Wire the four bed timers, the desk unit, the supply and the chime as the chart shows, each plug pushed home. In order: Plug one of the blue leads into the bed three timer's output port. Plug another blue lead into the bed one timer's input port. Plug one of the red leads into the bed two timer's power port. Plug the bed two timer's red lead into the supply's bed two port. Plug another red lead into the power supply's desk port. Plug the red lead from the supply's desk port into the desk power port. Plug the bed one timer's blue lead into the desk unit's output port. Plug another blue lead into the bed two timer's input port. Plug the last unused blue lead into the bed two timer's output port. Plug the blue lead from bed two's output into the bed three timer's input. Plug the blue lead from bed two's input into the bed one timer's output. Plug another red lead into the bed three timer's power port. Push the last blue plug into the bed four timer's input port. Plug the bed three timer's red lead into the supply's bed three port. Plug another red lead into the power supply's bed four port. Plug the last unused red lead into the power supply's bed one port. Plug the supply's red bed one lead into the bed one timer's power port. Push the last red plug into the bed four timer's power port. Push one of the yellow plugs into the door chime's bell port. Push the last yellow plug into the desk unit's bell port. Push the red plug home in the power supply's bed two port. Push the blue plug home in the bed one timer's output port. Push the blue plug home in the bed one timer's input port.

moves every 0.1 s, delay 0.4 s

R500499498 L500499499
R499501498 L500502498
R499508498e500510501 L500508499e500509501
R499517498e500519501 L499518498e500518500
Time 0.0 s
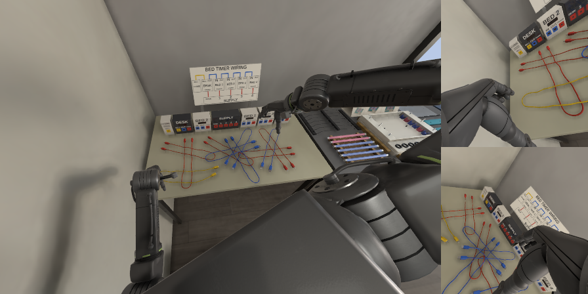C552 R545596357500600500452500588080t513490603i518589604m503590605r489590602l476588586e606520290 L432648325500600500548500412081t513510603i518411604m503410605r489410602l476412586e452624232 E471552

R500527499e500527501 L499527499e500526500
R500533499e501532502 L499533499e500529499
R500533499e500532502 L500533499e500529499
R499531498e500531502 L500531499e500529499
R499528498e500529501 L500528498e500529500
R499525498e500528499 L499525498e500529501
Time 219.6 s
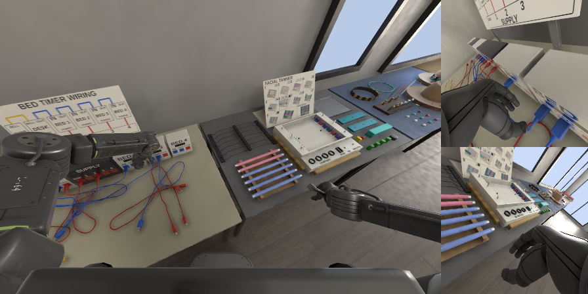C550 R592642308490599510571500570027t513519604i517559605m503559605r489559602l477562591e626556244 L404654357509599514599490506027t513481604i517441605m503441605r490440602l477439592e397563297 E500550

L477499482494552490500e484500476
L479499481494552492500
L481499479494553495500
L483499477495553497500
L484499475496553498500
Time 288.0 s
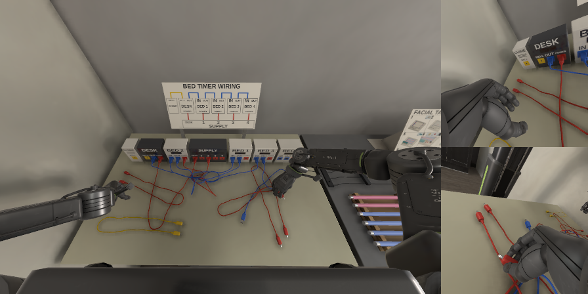C550 R566662316508599489414501450008t514528604i519548606m503548605r490543603l477543591e604567289 L403642311510599510570500429028t513481604i517440605m503441605r489440602l477438591e368556248 E500550

hold
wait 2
R499495502500505500500
R497490505500511500500
R493487512500522500500
R490486518500532500500e507491495
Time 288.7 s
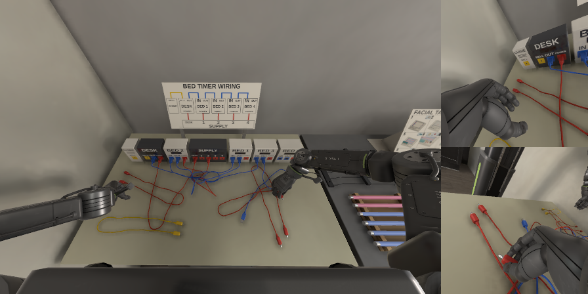C550 R565661316506599488411500454008t514528604i519548606m503548605r490543603l477543591e605566288 L403642311510599510570500429028t513481604i517440605m503441605r489440602l477438591e368556248 E500550

R488490523500542500500
R487494526500548500500
R488497526500551501500
R489499525501553501500
R490499524501554501500
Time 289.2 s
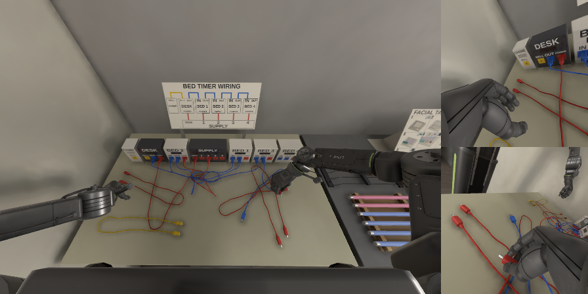C550 R563658320504599487403501476008t514528604i519548606m503548605r490543603l477543591e607565286 L403642311510599510570500429028t513481604i517440605m503441605r489440602l477438591e368556248 E500550

R492499523501554500500
R493499522501553501500
R493498521501552501500
R496498519501551501500e483479522
R499498518501550500500e486489516 Le500500501
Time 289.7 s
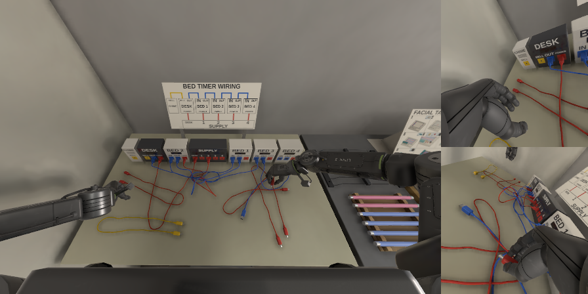C550 R558657331495599487410501544008t514528604i519548606m503548605r490543603l477543591e610562283 L403642311510599510570500429028t513481604i517440605m503441605r489440602l477438591e368556248 E500550

R503500515500550499500e494503506
R504501513499551498500e499517499
R505502512499552499500e502528494
R505501512499553499500e501537492
R507501510499553499500e495538496
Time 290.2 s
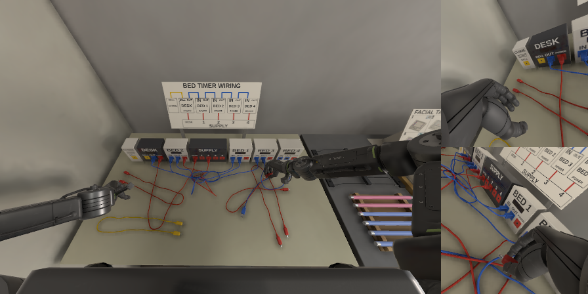C550 R555656339486599495460499591008t514528604i519548606m503548605r490543603l477543591e606554290 L403641311510599510570500429028t513481604i517440605m503441605r489440602l477438591e369556247 E500550

R508500509500553500500e489530503
R509500509500553500500e481524511
R510499509501553500500e475516518
R511499508500553499500e472513520
R512499507501553499500e470510521
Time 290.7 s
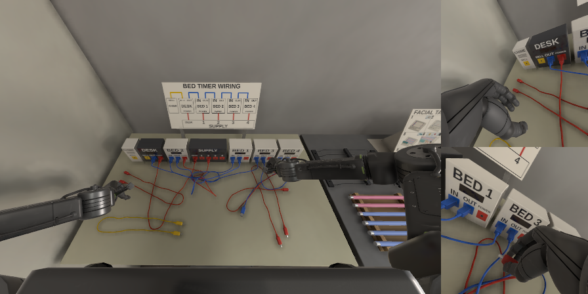C550 R557657345487599504529500596008t514528604i519548606m503548605r490543603l477543591e605564289 L403641311510599510570500429028t513481604i517440605m503441605r489440602l477438591e368556248 E500550

R513504505500552499500e467506523
R513509505501549500500e464501525
R512513504501541499500e465499523
R510514504501530499500e471502517
R506511502501519499500
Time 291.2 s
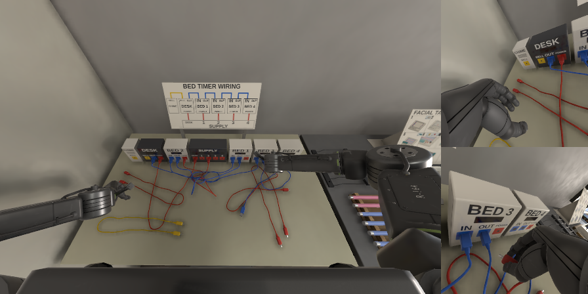C550 R562657349492599511585501553008t514528604i519548606m503548605r490543602l477543591e597571294 L403642311510599510570500429028t513481604i517440605m503441605r489440602l477438591e368556248 E500550

hold
hold
hold
R501500499
hold
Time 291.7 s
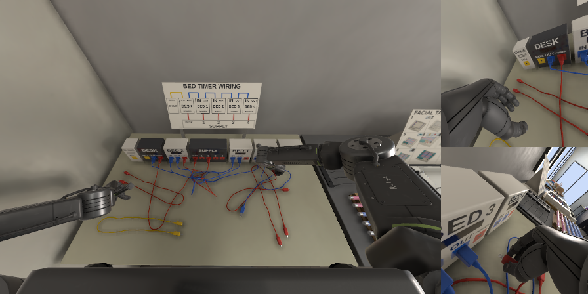C550 R566662350499599514600500509008t514528604i519548606m503548605r490543602l477543591e586571301 L403642311510599510570500429028t513481604i517440605m503441605r489440602l477438591e369556247 E500550

hold
R501500503503501501500
R502501509508502501500
R502502516512503501500
R502503521513504501500
R501502522510503501500
R501501521507502500500
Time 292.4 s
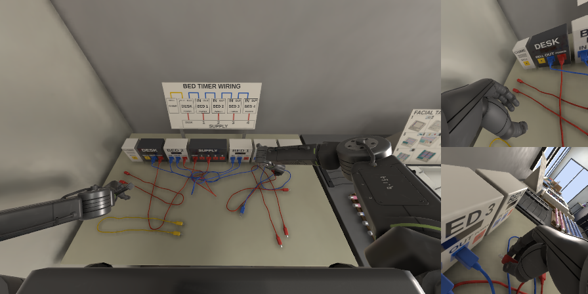C550 R566662351499599516600500507008t514528604i519548606m503548605r490543602l477543591e585572302 L403642311510599510570500429028t513481604i517440605m503441605r489440602l477438591e369556247 E500550

R501500516504501500500
R501500512
R500500508
R501499507
hold
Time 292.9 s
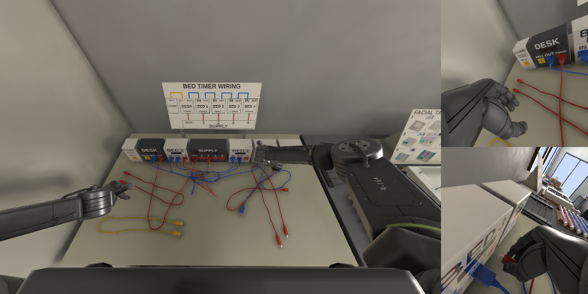C550 R566663359499596528600500503008t514528604i519548606m503548605r490543602l477543591e582575302 L403642311510599510570500429028t513481604i517440605m503441605r489440602l477438591e369556247 E500550

hold
hold
hold
hold
hold
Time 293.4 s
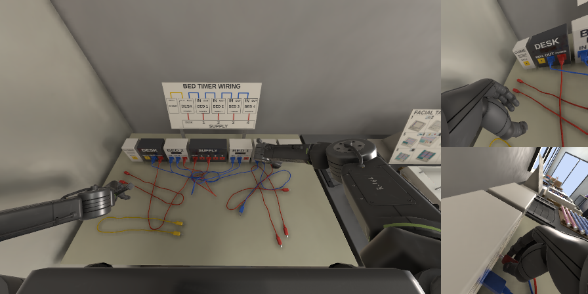C550 R566663363499596530600500503008t514528604i518548606m503548605r490543602l477543591e580576303 L403642311510599510570500429028t513481604i517440605m503441605r489440602l477438591e369556248 E500550

hold
R500500503t503534483i498478490m501489495r500495498l500499500
R500499505t504538479i497476489m501488495
R500499507t504538478i498475488m501488494r501495497
R500499508t504539477i498474487m500487494r501495497l500499500e492499504
R500500508l500499500
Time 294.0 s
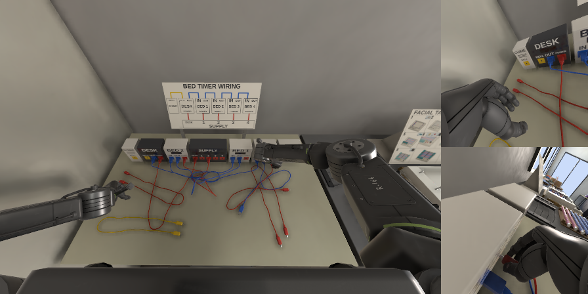C550 R566663363499596530600500503008t514528604i518548606m503548605r490542602l477543591e580576303 L403642311510599510570500429028t513481604i517440605m503441605r489440602l477438591e369556248 E500550

R500500508
hold
R500499505t506540477i498473487m504487494l500499500
hold
hold
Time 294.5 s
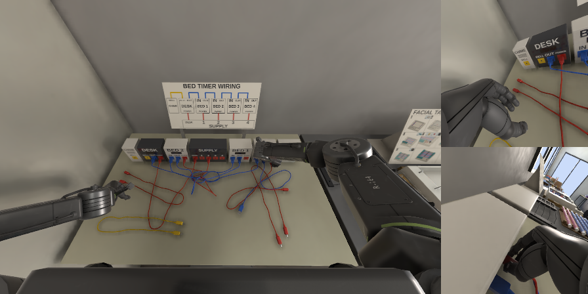C550 R566663365499596529600500503007t513528604i518548606m500547605r489541602l477541591e578576304 L403641311510599510570500429028t513481604i517440605m503441605r489440602l477438591e368556248 E500550

R500500501500500500500t505537480i498476489m502489494r501496498l500501500
R500500498499500500500t503521492i500490496m501497497r500504500l498507501
Rt501500499i500505499m501507499r500513500l499517501
R500500498498500500500t500492500i500510499m501510500r501514500l500517500
R500499498t500490500i500512499m501510499r501512500l501511500
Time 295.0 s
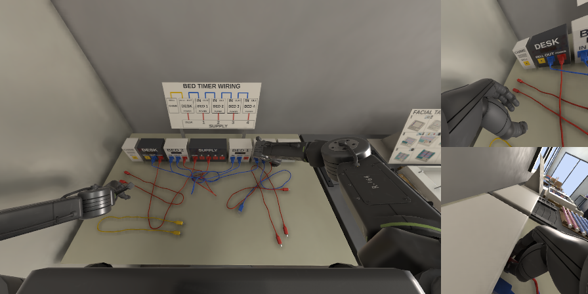C550 R566663366499596529600500503007t512528604i517548607m502547606r489542602l476541592e577576305 L403641311510599510570500429028t513481604i517440605m503441605r489440602l477438591e368556249 E500550

R500497498498500500500t500490500i500509498r501507500l501506499
R500494497498500500500t500496501m501502500l501503499
R501490498i499500499
R500486498498499500500t500501500i500498500m500499500
R499483497498496500500t500501500i500497501
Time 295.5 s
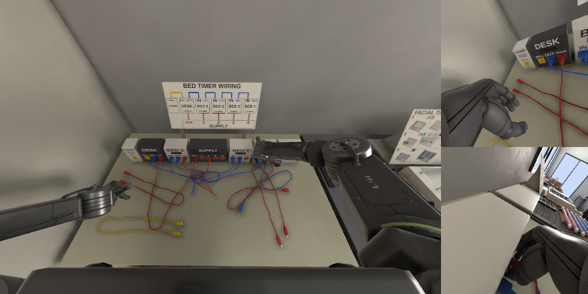C550 R566663365499596528600500503024t513521604i518559606m503558605r489557602l476558592e578575304 L403642311510599510570500429028t513481604i517440605m503441605r489440602l477438591e369556247 E500550

R495478491498488500500
R490476484498479500500e523476496
R484480475498467500500e529475492
R479487468498457499500e530477489
R475494462498450499500e531485485
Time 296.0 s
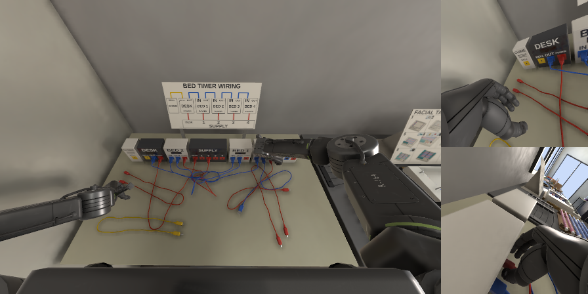C550 R566659364499597525600500505026t513520604i518559605m503559605r490559602l477561591e580573304 L403641311510599510570500429028t513481604i517440605m503441605r489440602l477438591e369556247 E500550

R473498460498447499500e537497476
R472499460498446500500e536503473
R471500460498446499500e535506471
R471499460499446499500e530504473
R471500460499445499500e526502475
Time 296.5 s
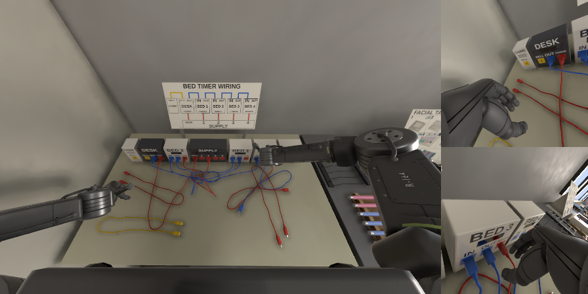C550 R558653354489597520585499552026t513520605i518559605m503559605r490559602l477561591e590564301 L403642311510599510570500429028t513481604i517440605m503441605r489440602l477438591e369556248 E500550

R471500461499445499500e522500478
R471500461500445499500e518500481
R471500461500445499500e513498486
R470500460500445499500e509497491
R470500461501445499500
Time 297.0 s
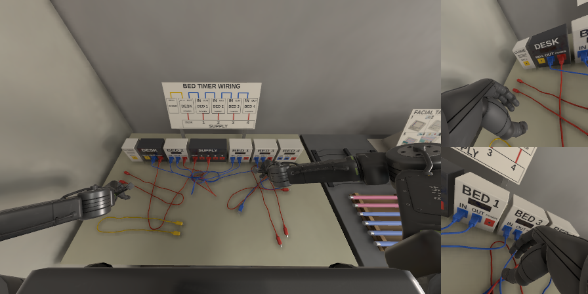C550 R546653338482598505528500596026t513520605i518559605m503559605r490559602l477561591e603565291 L403642311510599510570500429028t513481604i517440605m503441605r489440602l477438591e368556248 E500550

R470502461501446499500e493491510
R472510463501448499500e484490520
R474519466501452499500
R480523473501461499500
R486521480501472499500
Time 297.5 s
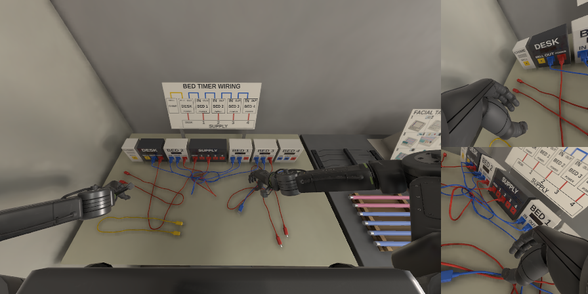C550 R534653323485599493456500590026t513520605i518559605m503559605r490559602l477561591e608565286 L403642311510599510570500429028t513481604i517440605m503441605r489440602l477438591e368556248 E500550

R492514488501484499500
R497508494501492500500
R499503497
hold
hold
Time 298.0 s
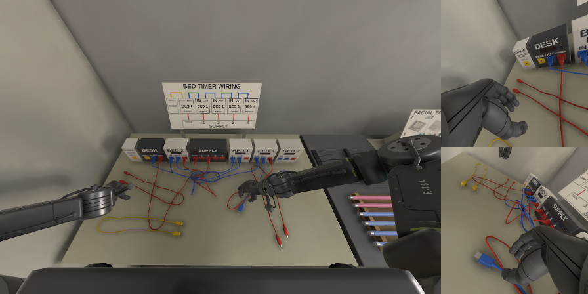C550 R526660312493599488415500553026t513520605i518559605m503559605r490559602l477561591e600563293 L403642311510599510570500429028t513481604i517440605m503441605r489440602l477438591e369556248 E500550

R498503494
R495506489
R492512484500499500500
R492517483
R493521486
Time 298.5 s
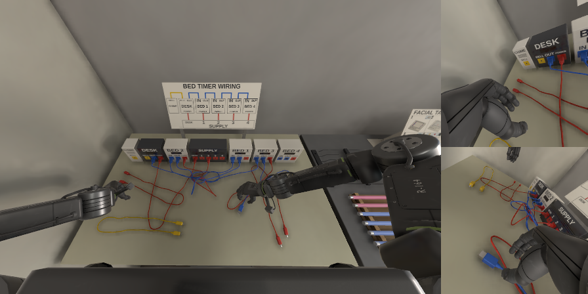C550 R525661311493599488413500549026t513520605i518559605m503559605r490559602l477561591e599564295 L403642311510599510570500429028t513481604i517440605m503441605r489440602l477438591e368556248 E500550

R496521491
R498518495
R500514497
hold
hold
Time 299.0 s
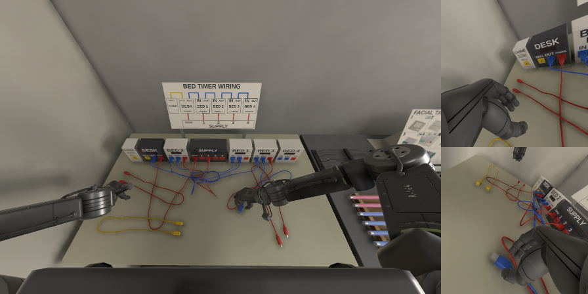C550 R522667306493599488412500548026t513520605i518559605m503559605r490559602l477561591e598570293 L403642311510599510570500429028t513481604i517440605m503441605r489440602l477438591e369556248 E500550

hold
hold
R500498499
R501495499
R503495498
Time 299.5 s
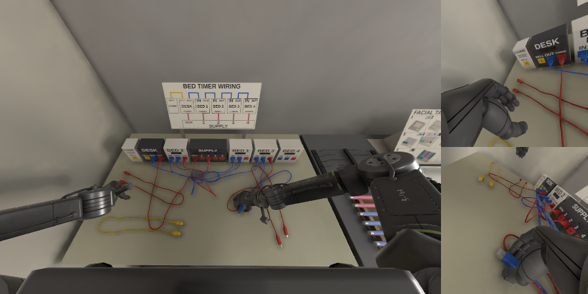C550 R522671305493599488412500548026t513520605i518559605m503559605r490559602l477561591e597575292 L403642311510599510570500429028t513481604i517440605m503441605r489440602l477438591e368556248 E500550

R506497497
R508499495
R509500495
R509501495
R507503496
R503503498
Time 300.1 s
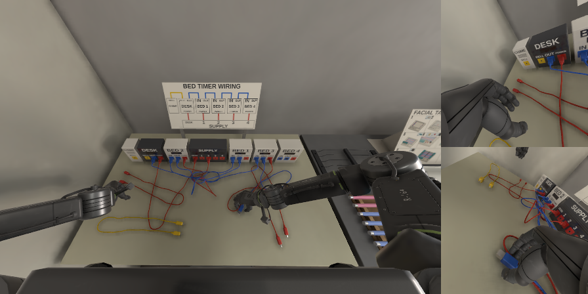C550 R522670305493599488412500548026t513520605i518559605m503559605r490559602l477561591e598575292 L403642311510599510570500429028t513481604i517440605m503441605r489440602l477438591e369556248 E500550

R499503500
R497501500
hold
R499500500
hold
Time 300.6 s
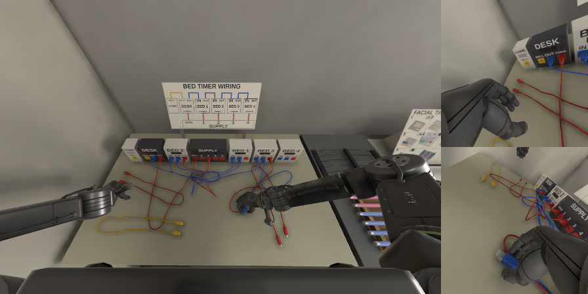C550 R525671303493599488412500548026t513520605i518559605m503559605r490559602l477561591e600575290 L403642311510599510570500429028t513481604i517440605m503441605r489440602l477438591e368556248 E500550

hold
hold
hold
hold
hold
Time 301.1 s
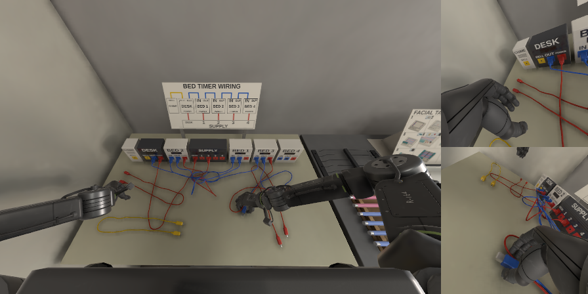C550 R524672304493599488412500548026t513520605i518559605m503559605r490559602l477561591e599575290 L403642311510599510570500429028t513481604i517440605m503441605r489440602l477438591e369556248 E500550

Rt500495500i500506500m500507501r500505500l500506500
Rt500490500i500510500m500513501r500510500l500510500
Rm500514500
Rm500512500l500505500
Rm500508500
Rm500504500
Rm500502500
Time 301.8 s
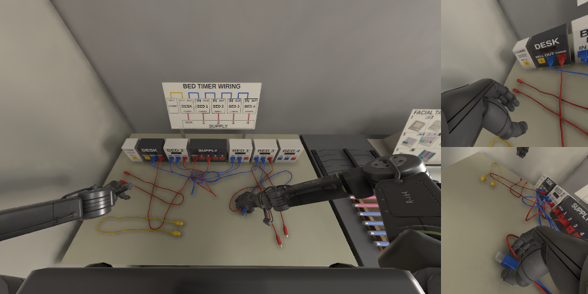C550 R524672304493599488412500548034t512516605i518563605m503563605r490564602l477566592e599575290 L403642311510599510570500429028t513481604i517440605m503441605r489440602l477438591e368556248 E500550

R500499499m500499500
R499499500
R497499501m500497500
R496499501m500496500
R497497501m500496500
R498493500
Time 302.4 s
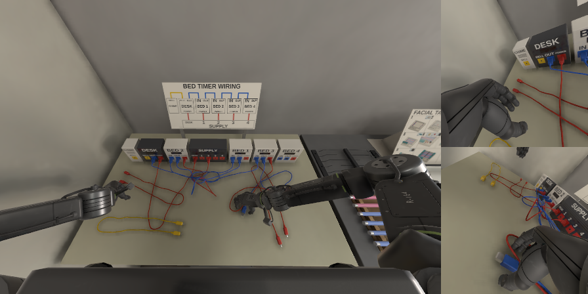C550 R524671304493599488412500548048t512510605i518568605m503574605r490569602l477571592e599575290 L403642311510599510570500429028t513481604i517440605m503441605r489440602l477438591e368556248 E500550

R500488499
R503485498
R506484496
R507486496
hold
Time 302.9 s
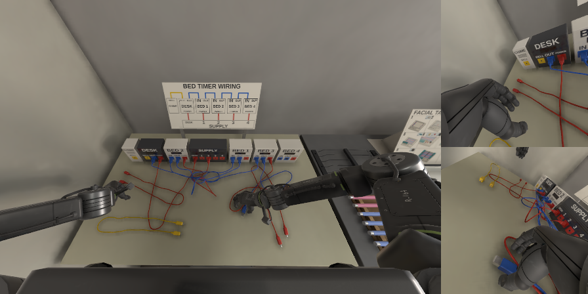C550 R523670304493599488412500548046t512510605i518568605m503569605r490569602l477571592e599575291 L403642311510599510570500429028t513481604i517440605m503441605r489440602l477438591e369556248 E500550

hold
R501498498
hold
hold
hold
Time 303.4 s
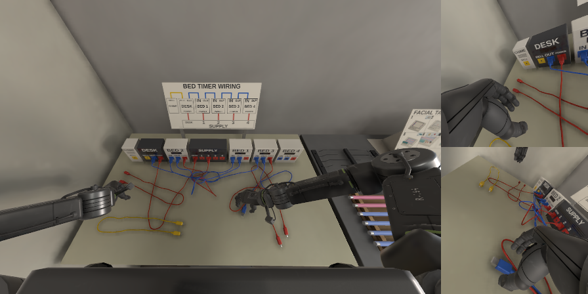C550 R524665304493599488412500548046t512510605i518568605m503569605r490569602l477571592e601570291 L403642311510599510570500429028t513481604i517440605m503441605r489440602l477438591e368556248 E500550

hold
hold
R501500499
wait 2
R501501493t500505500i500495500m500495500r500495500l500494500
R501502487
R500504482i500495500m500495500r500495500
R499507480t500504500i500495500m500495500r500495500l500496500
R497510482t500504500m500496500
R497513486m500499500
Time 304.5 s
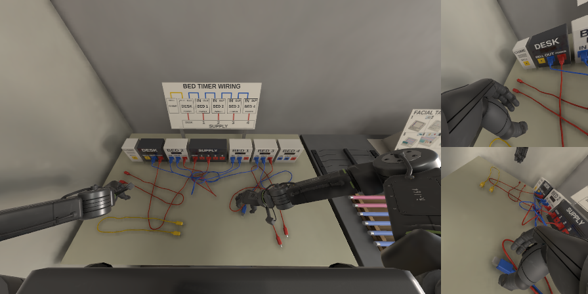C550 R525665302493599488412500548042t513512605i518566605m503567605r490567602l477568592e601570291 L403642311510599510570500429028t513481604i517440605m503441605r489440602l477438591e369556248 E500550

R497513491t501515497i500492498m500496499
R497511496t500503500i500498500m500499500r500498500l500498500
R496507501500499500500t500499500i500501500r500499500l500499500
R495504505500498500500
R497502509500497500500r500501500l500501500
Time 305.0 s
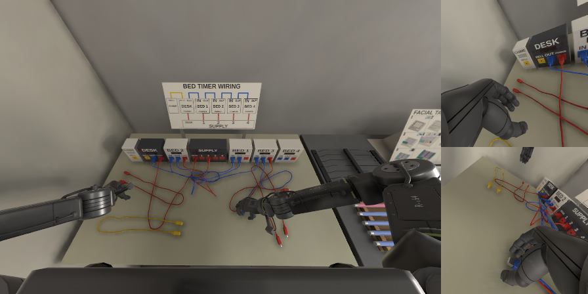C550 R524669296493599488412500548030t513517605i518560605m503561605r490561602l477563592e603575287 L403642311510599510570500429028t513481604i517440605m503441605r489440602l477438591e368556248 E500550

R501501511500496500500
R505500513500495500500
R508500514500495500500
R508500513
R508500511500498500500
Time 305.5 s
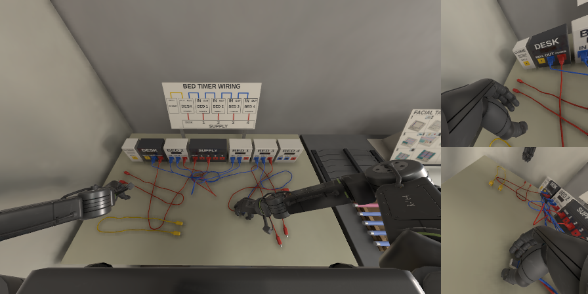C550 R522671298494599488411500546028t513519604i518560605m503560605r490560602l477562592e600577288 L403642311510599510570500429028t513481604i517440605m503441605r489440602l477438591e368556248 E500550

R506500507
hold
hold
hold
hold
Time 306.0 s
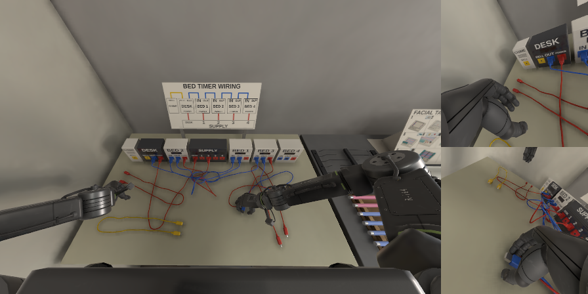C550 R525671303494599487409500542028t513519604i518560605m503560605r490561602l477562592e598574292 L403642311510599510570500429028t513481604i517440605m503441605r489440602l477438591e369556248 E500550

hold
hold
hold
R499500502500499500500
R498499505500498500500r499499500
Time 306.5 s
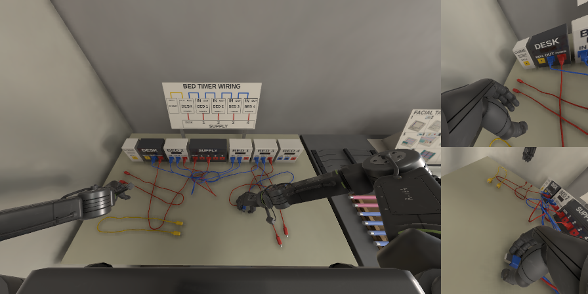C550 R525671303494599487409500542028t513519604i518560605m503560605r490561602l477562592e598573292 L403642311510599510570500429028t513481604i517440605m503441605r489440602l477438591e369556248 E500550

R498499508500496500500
R500499510500495500500r499500500
R502500509500494500500
R504500508500494500500
R504500506500495500500r500501500
R504500504500496500500
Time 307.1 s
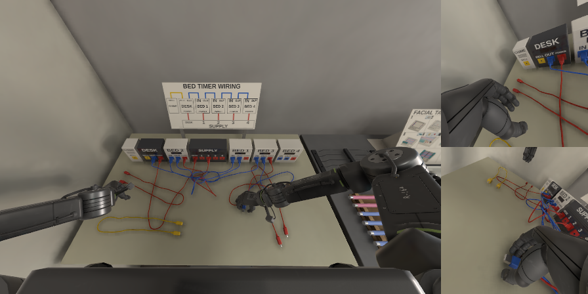C550 R525671305494599487408500540028t513519604i518560605m503560605r489560602l477562592e597572294 L403642311510599510570500429028t513481604i517440605m503441605r489440602l477438591e368556248 E500550

hold
R502500500500498500500
Rr501500500
hold
hold
